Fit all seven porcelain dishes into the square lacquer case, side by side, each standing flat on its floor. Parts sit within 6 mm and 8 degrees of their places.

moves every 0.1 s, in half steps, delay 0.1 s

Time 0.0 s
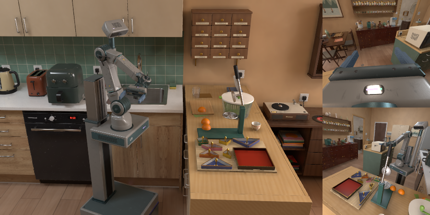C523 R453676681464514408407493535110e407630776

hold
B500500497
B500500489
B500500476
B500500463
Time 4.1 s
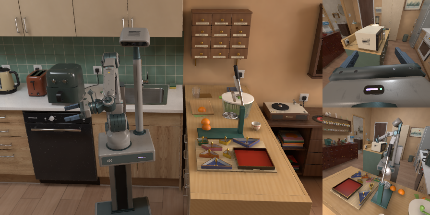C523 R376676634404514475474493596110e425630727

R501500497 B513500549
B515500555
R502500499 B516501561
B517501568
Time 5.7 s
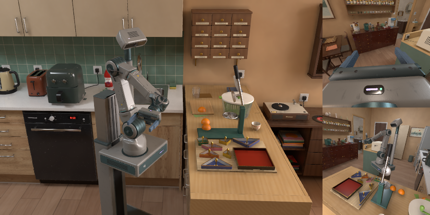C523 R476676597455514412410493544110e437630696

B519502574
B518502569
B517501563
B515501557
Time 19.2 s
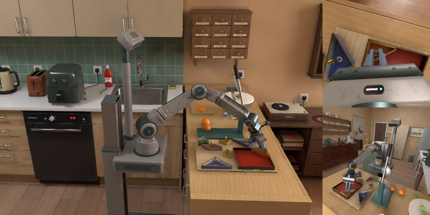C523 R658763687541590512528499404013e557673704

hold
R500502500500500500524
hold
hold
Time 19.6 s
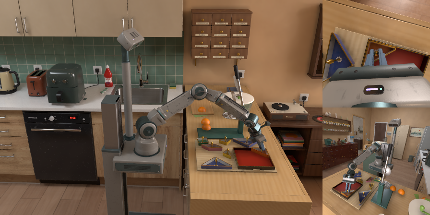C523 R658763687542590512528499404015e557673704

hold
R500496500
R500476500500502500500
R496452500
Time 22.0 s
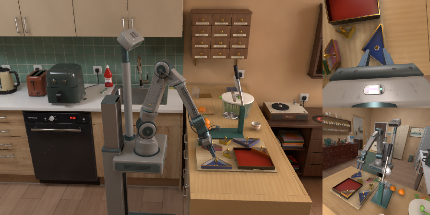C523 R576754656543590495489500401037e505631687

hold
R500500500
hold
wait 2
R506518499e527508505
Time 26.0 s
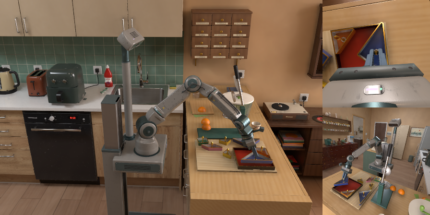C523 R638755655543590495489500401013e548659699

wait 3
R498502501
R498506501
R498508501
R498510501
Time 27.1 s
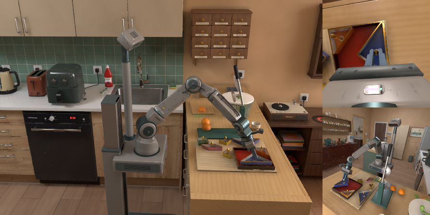C523 R638758655543590495489500401013e549660698

R499510498
R499510498
R498510496
R500510496
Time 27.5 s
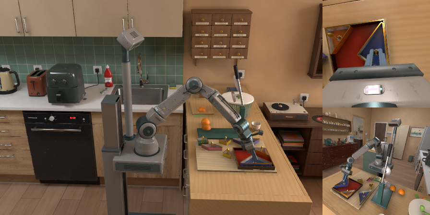C523 R638761655543590495489500401013e550661698

R498510496
R499510498
R500506500
R500502500
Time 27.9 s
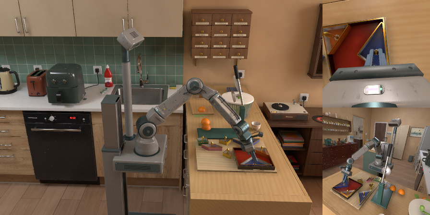C523 R638763654543590495489500401013e551662697

hold
hold
R500502500500500500524
hold
hold
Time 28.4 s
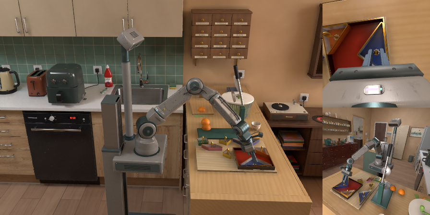C523 R638764654543590495489500401037e551662697

hold
R500494500
R500472500
R495448504
R475438518500498500500
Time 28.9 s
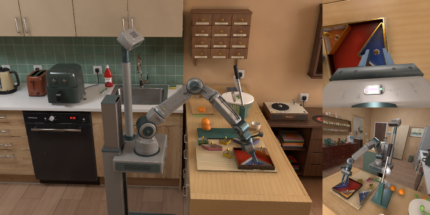C523 R638762654543590495489500401037e550661697

R454442535500496500500
R432466548499496498500
R419490558499494498500
R414502562500494500500
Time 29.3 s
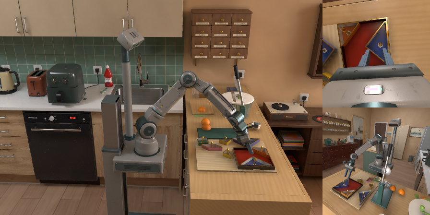C523 R629751661544590496491500400037e539651701

R414504562500494500500
R418504561502496499500
R423504556502496499500
R434506549500496500500
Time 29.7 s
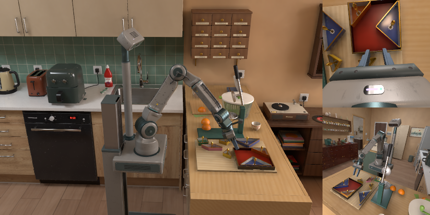C523 R611751674545589498495500400037e524641702

R447510543500496500500
R464516532500498500500
R478516519
R491512509
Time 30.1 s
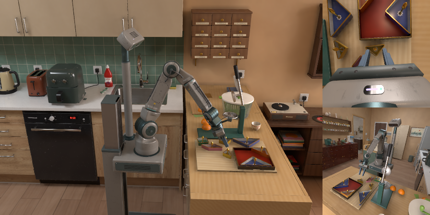C523 R599753683546589499497500400037e516636701

hold
hold
hold
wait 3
R508516498
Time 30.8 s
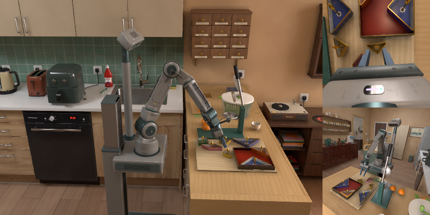C523 R598755684545589499497500400037e516636701

R516534497
R522542496
R519538498
R513528500e529514482
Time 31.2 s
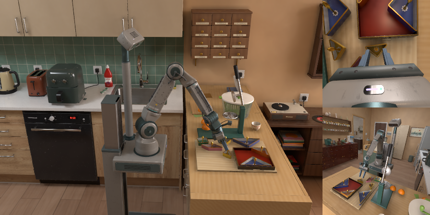C523 R601761684545589499497500400037e522639698

R509518500
R506508499
R502502499
hold
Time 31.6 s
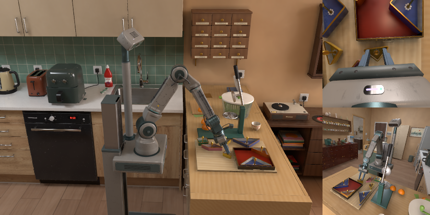C523 R603765684545589499497500400037e527641695

R500500500500500500463
R500500500
hold
hold
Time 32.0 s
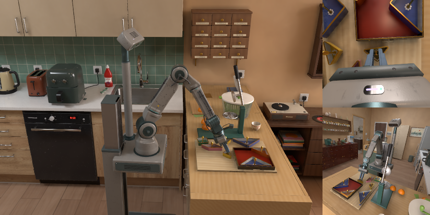C523 R603765684545589499497500400013e527641695

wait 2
R502478499
R504454498
R512430497
R525420488499502498500
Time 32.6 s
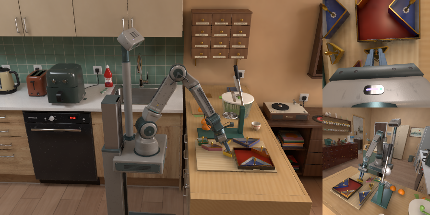C523 R604759684545589499498500400013e522639703

R549430477500504500500
R571450467500504500500
R590476460500504500500
R594492456499504498500
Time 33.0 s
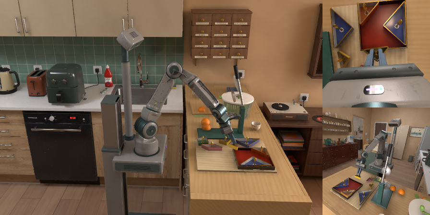C523 R613746679545589498495500400013e522641707

R594498456499504498500
R592500457499504498500
R592500457
R592502457502504499500
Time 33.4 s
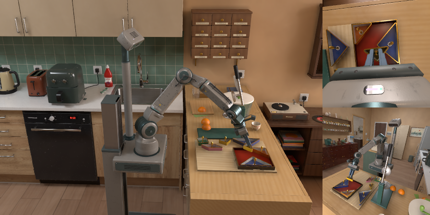C523 R633745670545589496492500400013e538651707

R589504458
R581512462499504498500
R565524469
R547534478499502498500
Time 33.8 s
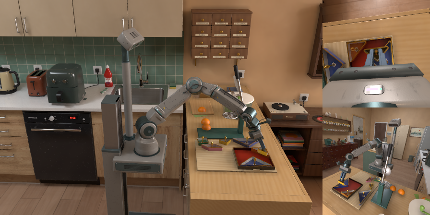C523 R652746661545589495490500401013e552665702

R527536487
R511532495
R502520499
R500510500
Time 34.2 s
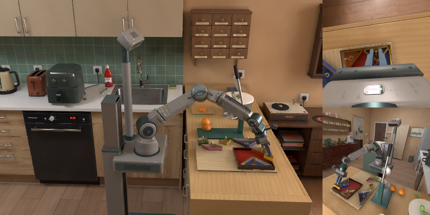C523 R659754658545589494489500401013e558673699

hold
R500502500
hold
hold
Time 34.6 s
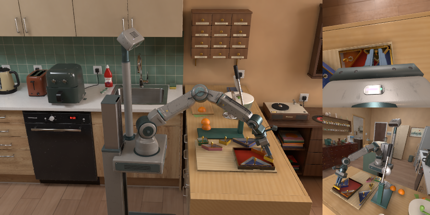C523 R659755658545589494489499401013e559674699

hold
R497502499
R499506498501500502500
R499510498
R501512497501502502500
R500512500
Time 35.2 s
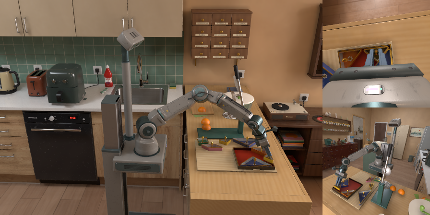C523 R659757657545589495489500401013e559675699

R500510500
R500510500
R499512498
R501512497
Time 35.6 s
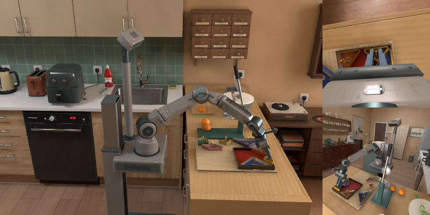C523 R659759657544589494488500401013e560676698

R501510497
R503510496
R503510496
R503510496
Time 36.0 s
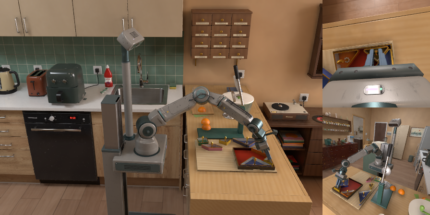C523 R659762657544590495488500401013e561677698

R501508497
R500508500
hold
hold
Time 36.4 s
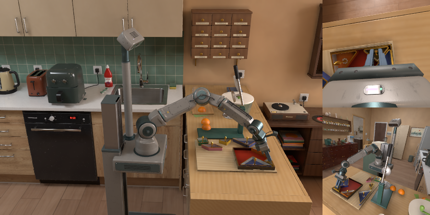C523 R660763656544589494488500401013e561678697

R500504500501498502524
hold
hold
hold
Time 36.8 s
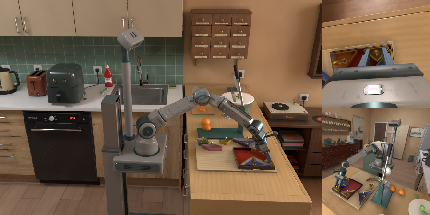C523 R660764656544590495489500401037e562678697

R500490500
R500470500
R497448508
R489436527499498498500
